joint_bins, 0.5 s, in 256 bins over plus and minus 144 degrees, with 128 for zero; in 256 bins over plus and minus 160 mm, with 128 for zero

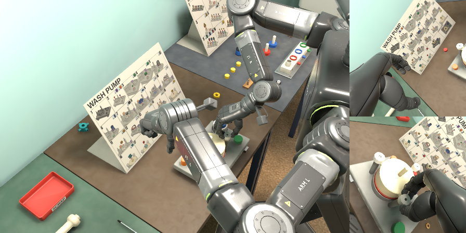R joints 96 10 -124 135 35 -81 124, 281 0 949, -1 0 -100, 96 27 -1, 17, tips 14 29 124, 24 62 125, 5 60 125, -10 43 56, -22 41 51. L joints 111 72 -101 118 96 -58 6, 422 250 1143, 1 0 -100, -77 64 0, 62, tips 15 -8 124, 24 -85 125, 7 -85 125, -10 -41 66, -22 -39 60. Torso joints 386. Base. Camera 170 861 1927, 23 -65 -72, -94 -34 1

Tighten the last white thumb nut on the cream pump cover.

119 122 138 118 145 107 152 8 125 119 130 129 131 129 128 131 129 128 128 128 128 128 127 128 128 128 128 128 128 128 166 128 128 128 128 128 128 128 128 128 128 128 128 128 128 128 128 128 128 128
